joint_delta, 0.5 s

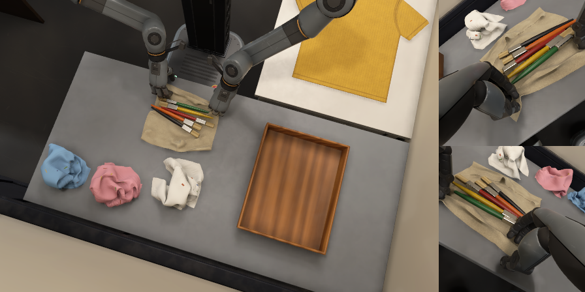R joints 46 32 -105 99 1 -59 120, 396 30 21, -10 17 -98, 99 4 -10, 36, tips 16 20 124, 26 73 124, 6 73 124, -15 74 121. L joints 37 68 -99 106 -4 -31 107, 409 215 19, -18 -12 -98, -98 9 17, 5, tips 17 -37 124, 24 -58 125, 6 -57 124, -13 -57 121. Torso joints 819. Base. Camera 787 349 1165, -19 -6 -98, -30 95 0

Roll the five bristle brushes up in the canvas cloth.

R480503481527468471523501t500500500i500500500m500500500r500500500 L462517501526442486532501t500500500i500501500m500499501r500500500 T501 B500500500
